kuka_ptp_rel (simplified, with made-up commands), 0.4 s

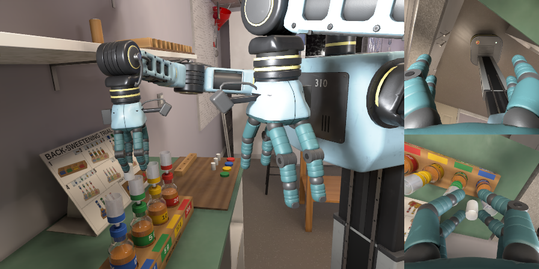R joints 97 16 -83 72 -86 102 158, 527 -52 292, -2 -1 -100, 20 98 -1, 17, tips 18 -17 131, 19 17 131, -19 17 131, -19 -17 131. L joints 116 64 -89 131 -65 101 -20, 331 202 330, 0 0 -100, 0 -100 0, 112, tips 19 66 131, 19 -66 131, -19 -66 131, -19 66 131. Torso joints 831. Base. Camera 517 514 485, -24 -94 -25, -96 26 -6

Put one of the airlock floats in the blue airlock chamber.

R: PTP_REL {A1 0.17, A2 -9.27, A3 -0.95, A4 -14.67, A5 -1.19, A6 -1.07, A7 -5.55}
R: GRIP(17.7)
L: PTP_REL {A1 0.03, A2 -0.13, A3 0.02, A4 0.02, A5 0.05, A6 -0.01, A7 0.15}
